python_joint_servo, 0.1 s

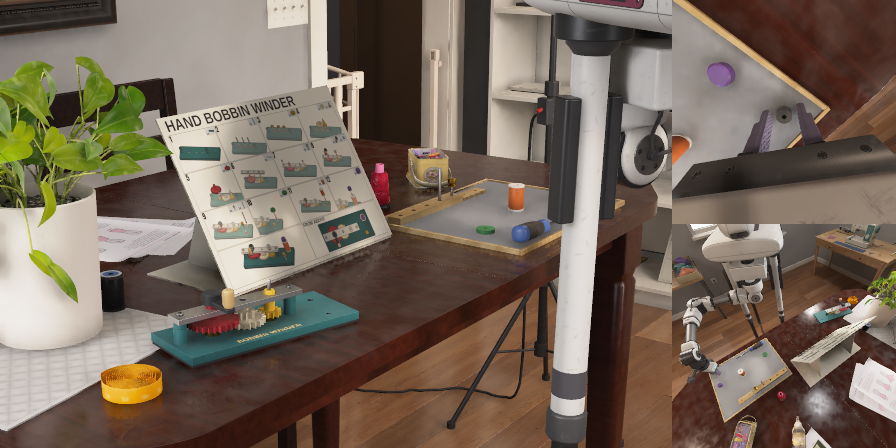R joints 80 92 -90 99 -88 90 30, 689 -266 19, 0 0 -100, -19 -98 0, 34. Torso joints 662. Base. Camera -1139 999 583, 90 -35 -27, -37 -93 -1
arm.servo_j([1.401, 1.609, -1.568, 1.729, -1.534, 1.564, 0.516])
arm.gripper.move(0.034)
torso.move(0.662)
base.move(0.000, 0.000, 0.000)

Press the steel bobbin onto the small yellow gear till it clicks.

arm.servo_j([1.400, 1.610, -1.567, 1.729, -1.533, 1.565, 0.516])
arm.gripper.move(0.000)
